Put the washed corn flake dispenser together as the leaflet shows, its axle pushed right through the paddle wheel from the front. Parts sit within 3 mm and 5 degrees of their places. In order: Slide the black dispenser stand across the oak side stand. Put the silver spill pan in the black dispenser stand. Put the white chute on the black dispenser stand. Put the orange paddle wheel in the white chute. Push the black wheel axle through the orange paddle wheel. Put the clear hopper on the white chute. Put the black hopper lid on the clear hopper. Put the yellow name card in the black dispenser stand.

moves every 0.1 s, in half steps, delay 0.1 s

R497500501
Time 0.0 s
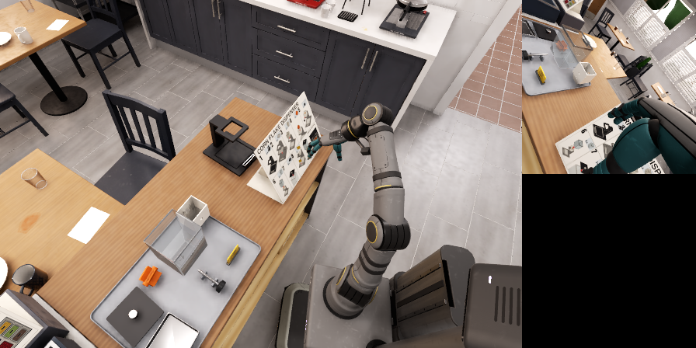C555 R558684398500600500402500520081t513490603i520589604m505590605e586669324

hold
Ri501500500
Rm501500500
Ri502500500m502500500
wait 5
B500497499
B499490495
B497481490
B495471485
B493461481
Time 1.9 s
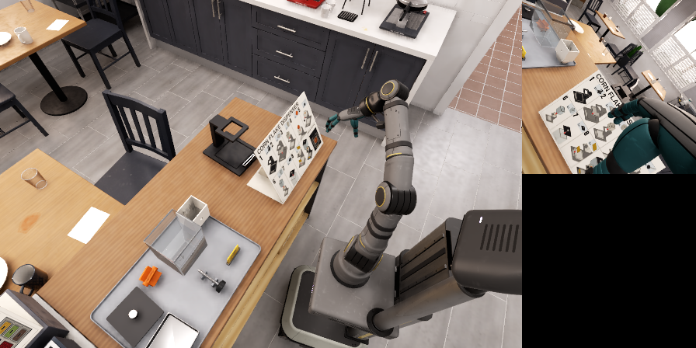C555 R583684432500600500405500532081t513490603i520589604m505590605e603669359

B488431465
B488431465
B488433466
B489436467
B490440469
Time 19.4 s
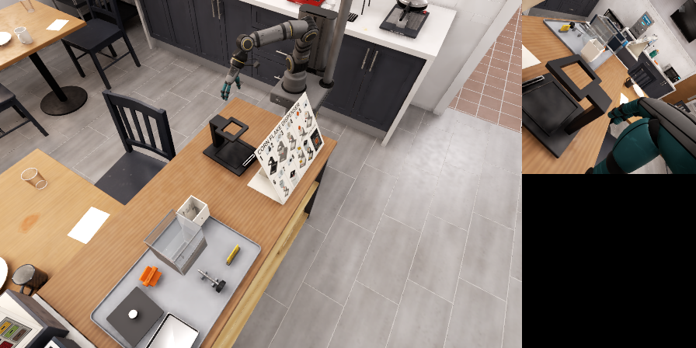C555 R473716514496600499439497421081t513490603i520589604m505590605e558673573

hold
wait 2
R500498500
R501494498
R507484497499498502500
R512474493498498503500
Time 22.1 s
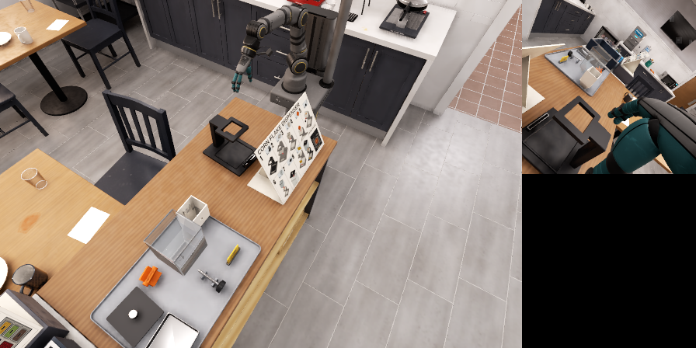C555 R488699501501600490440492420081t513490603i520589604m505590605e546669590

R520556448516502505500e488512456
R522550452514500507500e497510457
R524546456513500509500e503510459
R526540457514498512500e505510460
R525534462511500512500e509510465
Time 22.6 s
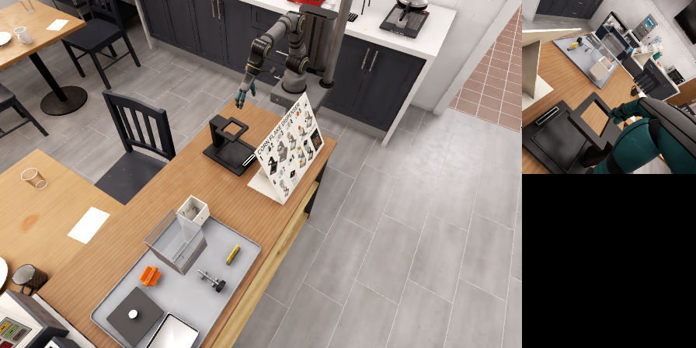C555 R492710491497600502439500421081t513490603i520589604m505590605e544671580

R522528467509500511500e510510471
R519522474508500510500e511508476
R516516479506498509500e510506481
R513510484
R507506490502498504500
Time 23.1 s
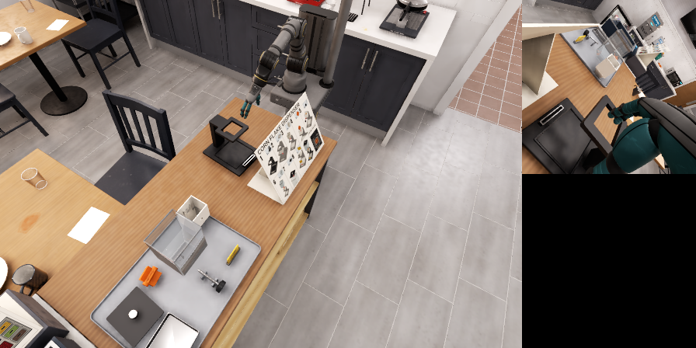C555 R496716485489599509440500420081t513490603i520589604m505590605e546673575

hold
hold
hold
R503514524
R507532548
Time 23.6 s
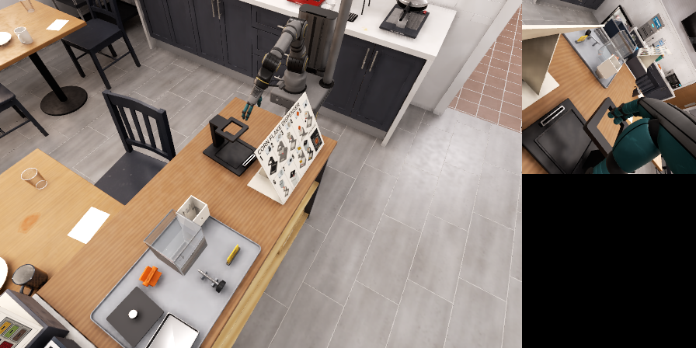C555 R497717485488599509440500420081t513490603i520589604m505590605e547673575

R511552570
R513568578
R516584570
R517596554
R517602521500502500500
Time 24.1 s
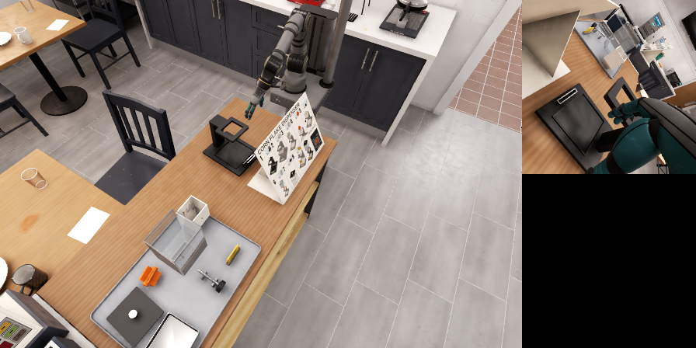C555 R500732499487599509440500420081t513490603i520589604m505590605e551669587

R515604488
R509598453
R505588427
R497572410
R494562400
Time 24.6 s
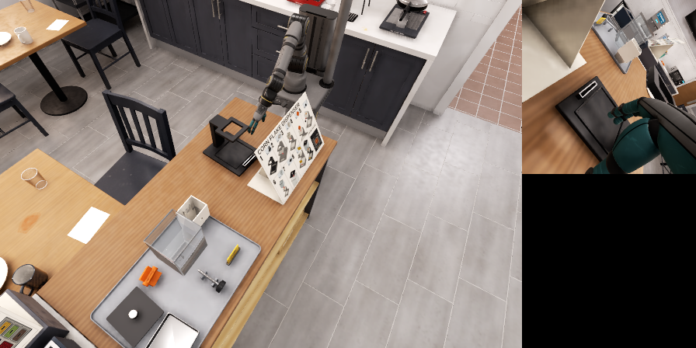C555 R502752490488599510439500420081t513490603i520589604m505590605e548673574

R488552394
R481544391
R472536390
R464530395
R459520410
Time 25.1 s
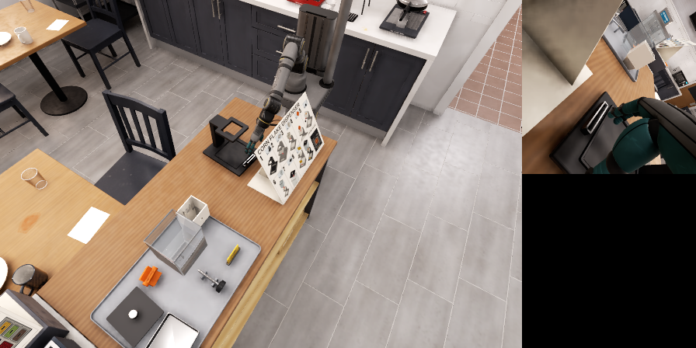C555 R498761467488599510439501420081t513490603i520589604m505590605e542688555

R459510432
R469502460
hold
hold
hold
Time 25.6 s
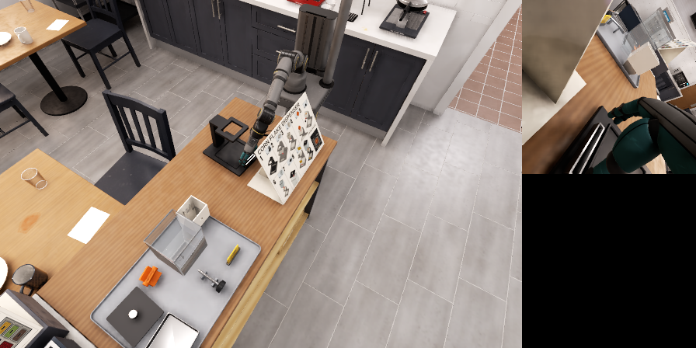C555 R492763458488599509440500420081t513490603i520589604m505590605e538697548

R497498501
hold
R497508501
R499524502
R498536503502500501500
R499536502
R499528502
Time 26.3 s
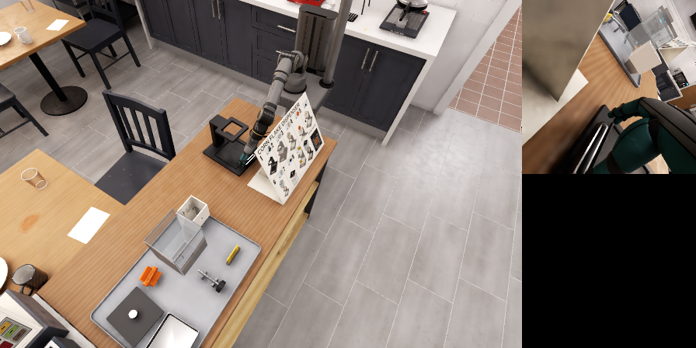C555 R492767458487599510440500420081t513490603i520589604m505590605e538699547

hold
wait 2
R499500502
hold
Rt500502501i500495501m500497500
Rt500504501i500492501m500495500
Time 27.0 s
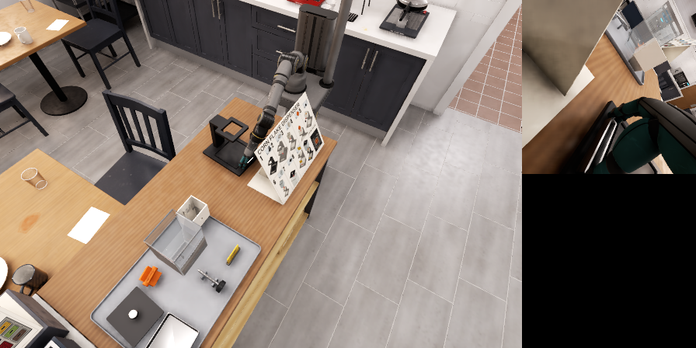C555 R492770458487599510440500420081t513490603i520588605m505589605e538699547

Rt500505501m500495500
Rt500505501i500495500m500495500
Rt500500501i500501500m500495500
Rm500495500
Ri500499500m501500500
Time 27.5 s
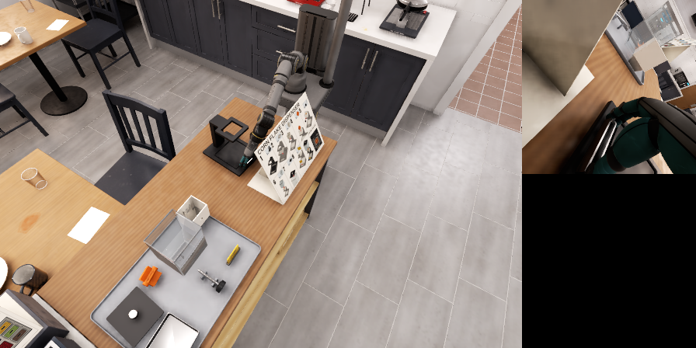C555 R492770458487599510440500420079t513491604i520584605m505582605e538699547

Rt500517503i499489501m500492500
Rt501536502i499480501m500484499
Rt502549497i498474500m499477497
Ri498475500
R499502504t502549493i497469498
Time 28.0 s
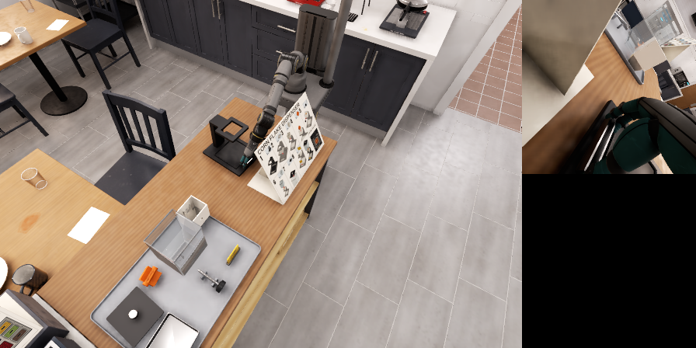C555 R492770459487599510439500421064t513497605i521583605m504565604e538699547

R497504512t502549492i497467497m501497500
R495504518498496499500i497465498m502500501
R493504524500492500500t501545493i496462498
R493504536500486500500t501542493i496465499m501499500
R494504546500480500500
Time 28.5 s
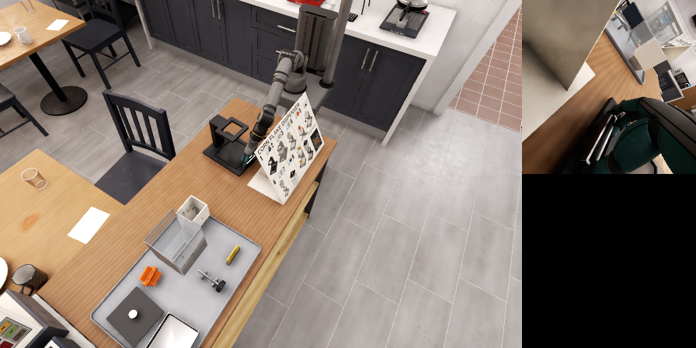C555 R492770461487599509442500418058t514506606i523590603m505563604e538695549

R491504561500474500500t502540492i496464501m500493498
R488506573499468502500
R488504583501466503500t504516495
R485504584502466501500t505516489i493449494m498481494
R484504578503468502500t506516488i492449494m497481494
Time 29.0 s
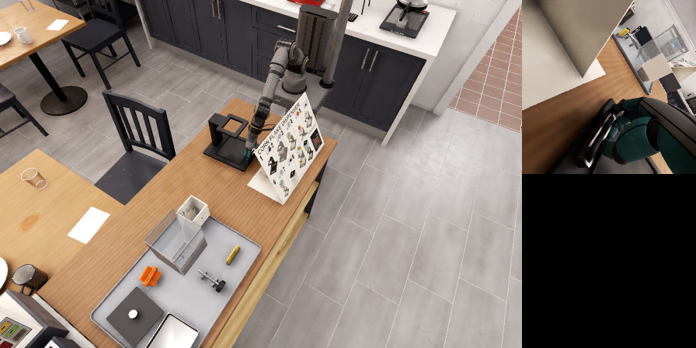C555 R493770471486599504463498407017t511541600i525584604m507556603e532687560

R483504573504472501500t505513489
R489504560504478501500t504509493i491458491m499489496
R495502540503482499500t501506497i498475491m500491497
R491504525502488501500m500494499
Rt501508496i497477491m500494499
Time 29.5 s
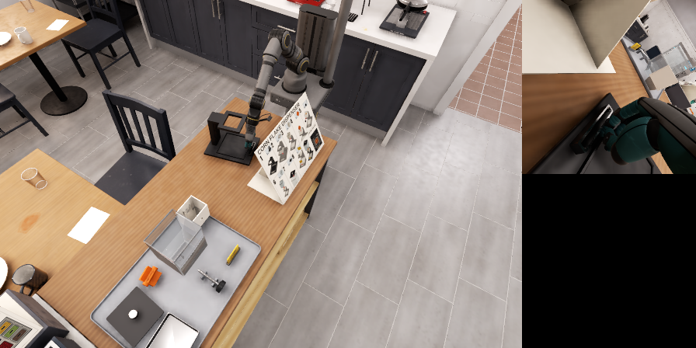C555 R492770481485599502479499402000t515549594i519552605m504537597e526683570

Rt502510494i496475490m500494499
Rt502511493i496474489m500495499
Rt503511493i494475489m500496499
R497500501500500500500t503512493m500495498
Rt503512492i494477489m499495497
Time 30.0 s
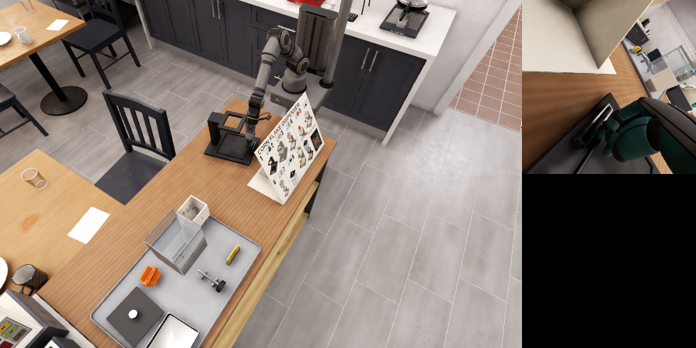C555 R492769482485599502480499402000t514551594i521545605m504533598e525683570

Ri494479489m499494497
R496500502t503513491
Ri495482489m499496497
R498498506500502500500t502511492i496485491m499497498
R501490517499512497500t499500500i499493495m499506502
R504482527499522497500t497480509i503508499m500518506
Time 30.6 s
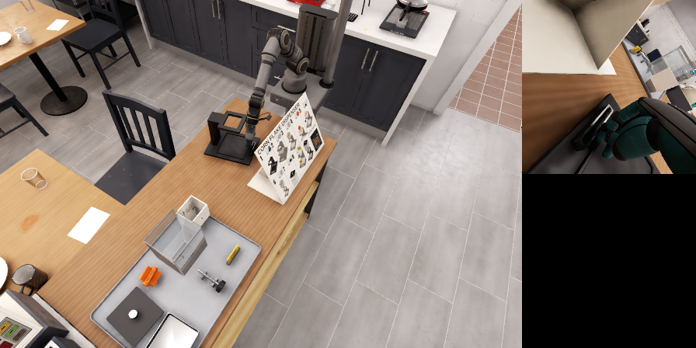C555 R492769482485599501479498402000t514551595i520542603m504531597e526682570

R508476532499532494500t496469511i502517500m500522507
R510476525497538493500t497470510m499521506
R507484512496542492500i500512501m499515503
R504490501493542493500i500504501m501507501
R503496492493544493500t501498500i499500501
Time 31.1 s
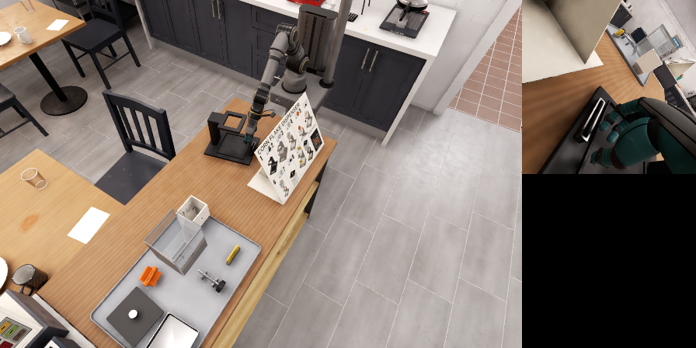C555 R494765486491600502453497412025t510520606i522559604m503557604e537678570

R501496491492544494500t501500499
R499496490492544494500
R499496490492544494500t501501499i499499500
R499498490492544494500
R502496489492544494500m501499501
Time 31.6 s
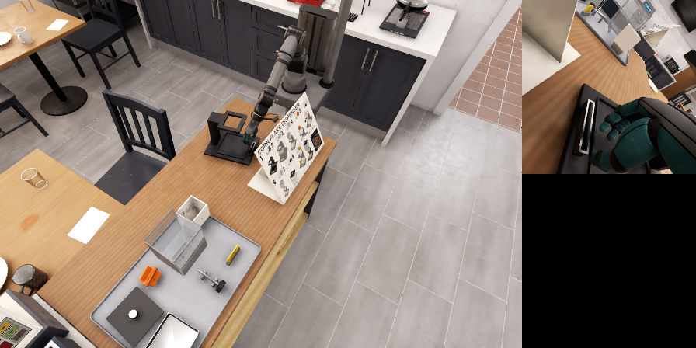C555 R494765484496600498427496432024t512521605i521558604m505558605e546679564

R502496489493544496500i500499501
R502498489493544496500t501501500i499499501
R501498491492542494500
R501498491492542494500
R501498491493544493500
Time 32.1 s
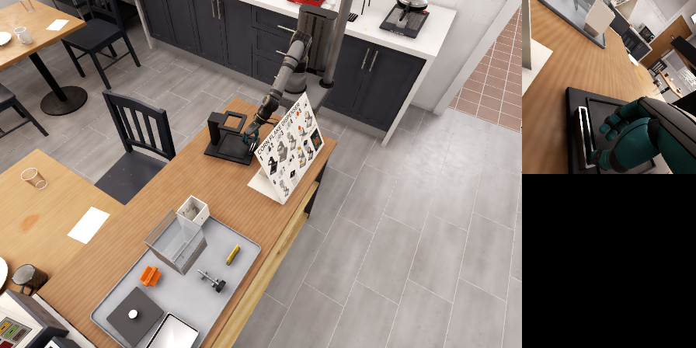C555 R495764482498600493409496458022t512522605i520557605m506557606e552682559

R501498491493544493500
R501498491492544494500
R502498489492544494500
R501498491492544494500
R502498489493542493500
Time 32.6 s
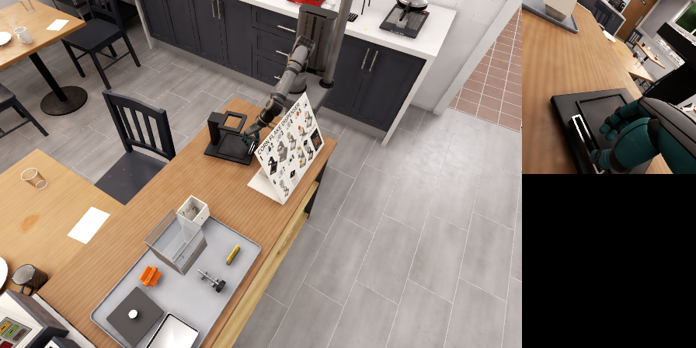C555 R495764480500599487400499490022t512522605i520557605m506557606e555686554

R501498491493542493500
R501500491494538494500
R502498494493532496500
R501500496495524497500
hold
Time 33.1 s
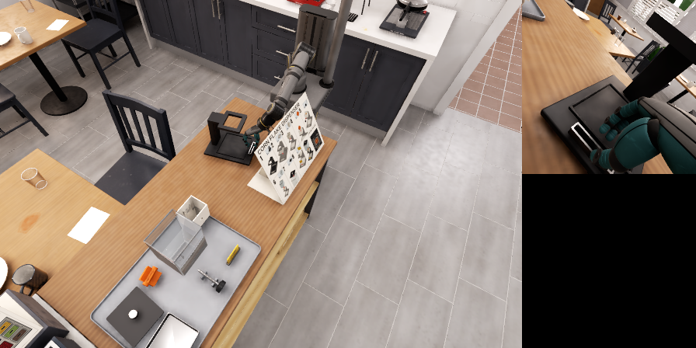C555 R496764478500598482401503517022t512522605i520557605m506557606e555690550

hold
R500498500500502500500
hold
hold
hold
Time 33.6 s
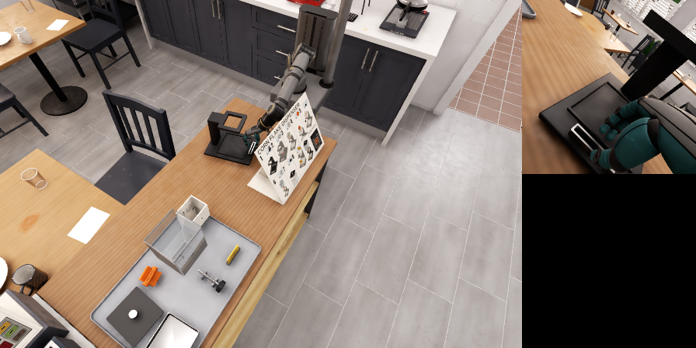C555 R496764478500598482402503520022t512522605i520557605m506557606e555691550

hold
R497512501
R496524499498502499500
R494532501
R497528501
R499518502
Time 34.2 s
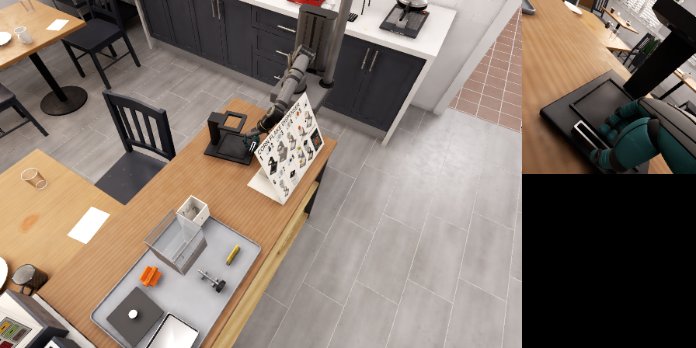C555 R496768477500598482402504520022t512522605i520557605m506556605e555692548

hold
hold
Rm500503501
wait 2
Rt500507499i500495500m500497501
hold
Ri500494500m500497501
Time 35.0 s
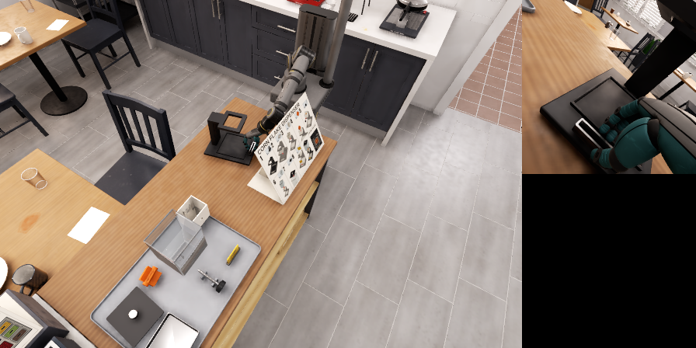C555 R496769477500598481402503520014t513526605i520554606m506552604e555693548

Rt500499500i500494500m500497501
Rt500499500i500494500m500496501
R497500501i500500499m500495500
Rt502517495i499492497m499495497
Rt504532485i497485493m499489492
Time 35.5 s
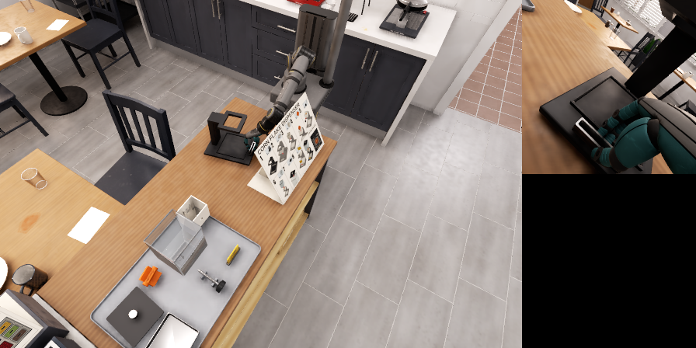C555 R496769478500598482402504520011t513526605i520550605m506548606e555693548

Rt506541475i496479490m498483488
Rt506539476
R499500504i496479490
R501500510
R502502516
R505504522
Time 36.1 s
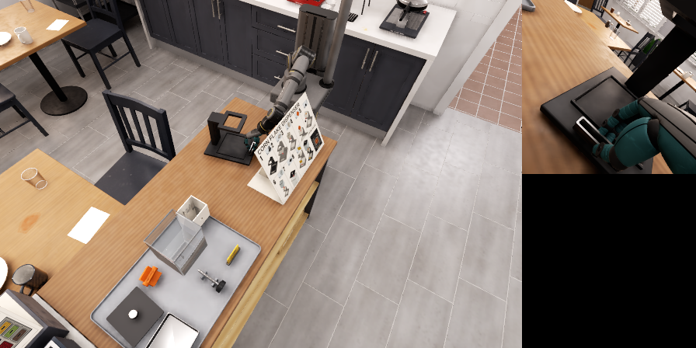C555 R496769478500598481402504520008t514529604i521549605m507549604e556692549

R505504529503498499500
R506504535503494499500
R507502540506490499500t500537477
R508502546507486497500t500537477m497482490
R510502554507482497500
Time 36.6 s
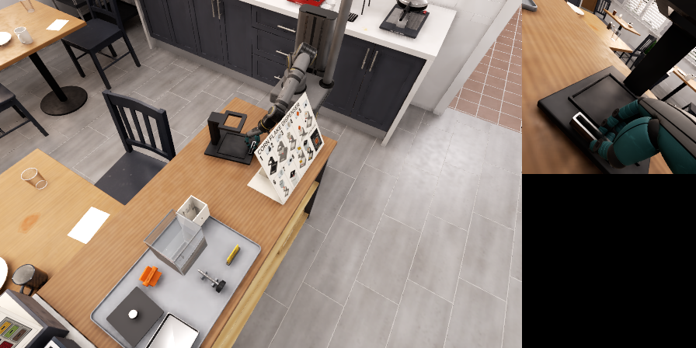C555 R497770481500598482401503516007t520529604i521550605m507549604e557688552

R511502563507476497500
R513502571507472497500
R516502578509470497500
R518502579509470497500
R518502581511470498500
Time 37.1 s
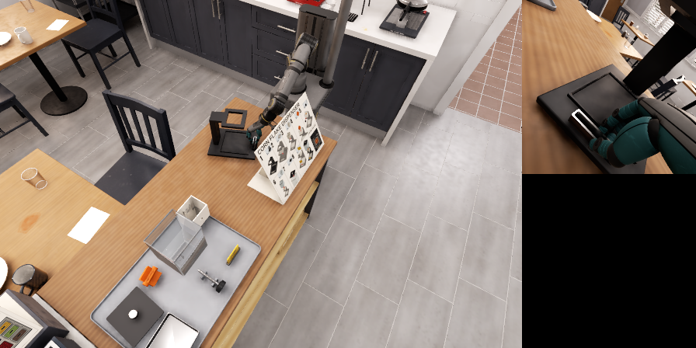C555 R500769492504599486400504497007t521531603i521551606m505549605e558680561

R518502581511470498500
R520502583511470498500
R521502581510472499500
R522504579510474499500
R525504579510476499500
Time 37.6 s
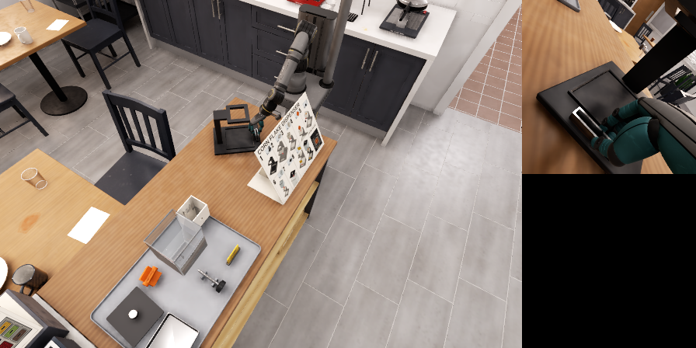C555 R503769506506600493403504474007t520534603i522554607m506553606e557673574

R524504576510478499500t499532479m498477487
R524504573510480499500
R524506569508482498500
R521506555507488500500
R518506538506494499500
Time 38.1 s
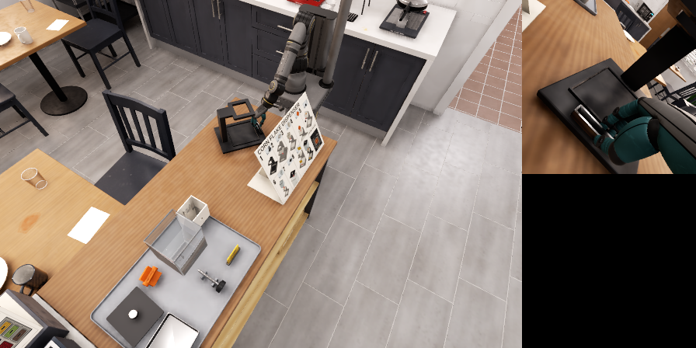C555 R506769518506600498409504459007t519537601i523558607m507557607e555669585

hold
R511506519
hold
hold
Rt500522487i494477492m498478491
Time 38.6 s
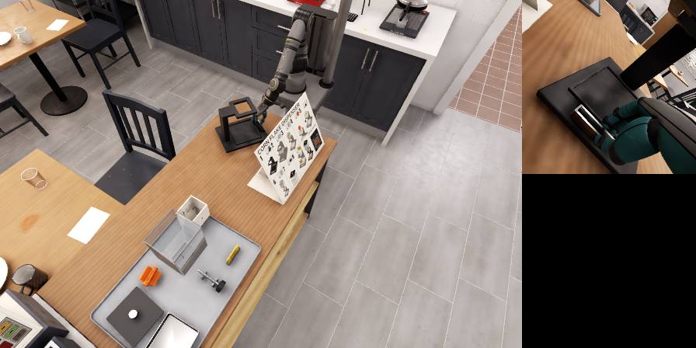C555 R506769520505600499409504458007t519537601i523558607m507557607e555669586

Rt500508496i498492498m499492497
Rt500499500i501500500m499500500
Rt500498500i502501500m499500500
Rt500497501m499499500
Rt500496500i499499499m499499499
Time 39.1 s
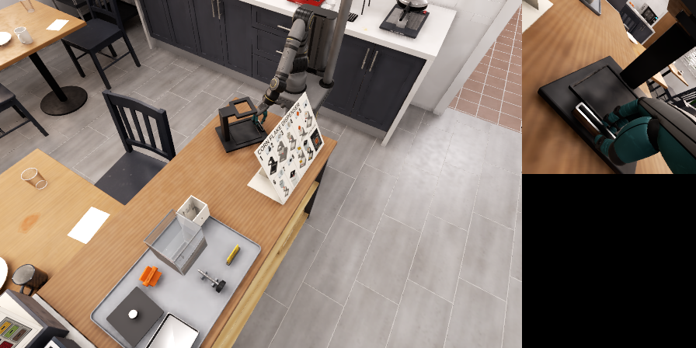C555 R507769521505600499409504458015t519536601i524564608m507563607e555668587

Rt499492501i498500499m499501499
Rt497489502i497497498m498499498
Rt496489503i497493498m498497499
Rt496492502i497491497m498495498
R499502504t497495501i497489497m498494498
